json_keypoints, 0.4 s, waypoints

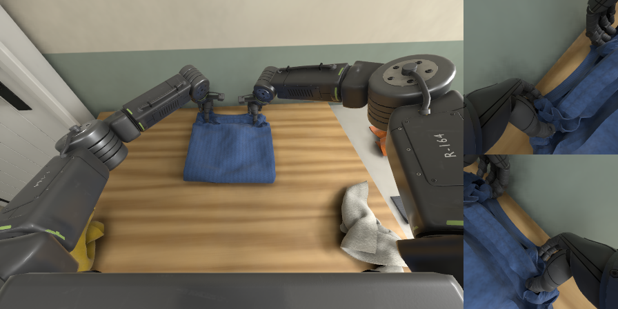R 646 -82 156, -14 -2 -99, 98 14 -14, 43, tips 13 8 104, 18 65 105, 3 64 105, -10 63 102, -23 70 91. L 654 89 156, -15 1 -99, -99 9 15, 44, tips 12 -9 104, 18 -66 105, 3 -64 105, -11 -64 102, -24 -60 92. Base. Head 0 54. Camera 125 0 638, 58 0 -82, 0 -100 0
{"right": {"points": [662.6, -80.1, 274.6, 614.6, -86.6, 160.3, 676.6, -77.7, 151.3], "thumb": [13.1, 8.4, 104.4], "index": [17.9, 64.5, 104.9], "middle": [3.5, 63.9, 105.3], "ring": [-10.4, 62.9, 102.2], "little": [-23.2, 70.3, 91.5]}, "left": {"points": [671.9, 87.3, 275.0, 623.1, 91.5, 161.0, 685.9, 85.9, 151.7], "thumb": [11.8, -8.5, 104.4], "index": [17.7, -66.2, 105.0], "middle": [3.2, -63.6, 105.4], "ring": [-10.7, -63.7, 102.5], "little": [-23.6, -59.9, 91.7]}, "base": [0.0, 0.0, 0.000], "head": [-0.001, 0.951]}

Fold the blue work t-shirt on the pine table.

{"right": {"points": [661.7, -80.2, 269.1, 621.5, -86.1, 154.4, 660.5, -80.6, 147.4], "thumb": [12.6, 14.4, 104.4], "index": [17.9, 58.3, 104.8], "middle": [3.5, 56.1, 105.3], "ring": [-10.4, 54.8, 102.2], "little": [-23.1, 60.7, 91.5]}, "left": {"points": [671.0, 88.0, 270.6, 629.4, 91.6, 156.2, 670.4, 87.9, 148.8], "thumb": [12.9, -15.4, 104.4], "index": [17.7, -60.1, 105.0], "middle": [3.2, -55.6, 105.5], "ring": [-10.6, -54.2, 102.5], "little": [-22.6, -51.9, 91.8]}, "head": [0.001, 0.951]}
